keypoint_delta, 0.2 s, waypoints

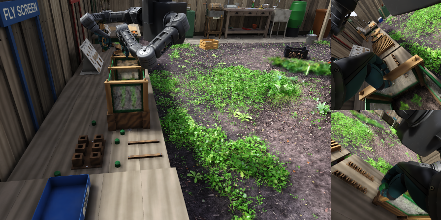R -438 417 1753, -1 100 0, 99 1 16, 16, tips 15 31 124, 24 62 125, 6 62 125, -10 43 56. L -271 456 1683, 0 100 0, 12 0 -99, 20, tips 15 -28 125, 24 -63 125, 5 -63 125, -11 -43 56. Base. Camera 1481, 1 47 88, 100 -2 0

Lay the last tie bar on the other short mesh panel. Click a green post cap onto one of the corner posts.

R500500500515500503485500498t505532486i496480492m499482491r500500500 L500500500498499515502500485t501481494i498510497m500510496r500500500 B500500500
